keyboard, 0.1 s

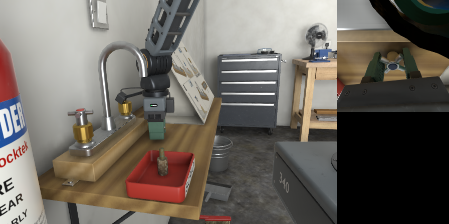R -39 222 622, -1 100 0, 7 0 100, 39. Base. Camera 240, -1 26 97, 100 4 0

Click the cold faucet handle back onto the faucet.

> r9 q1 x38
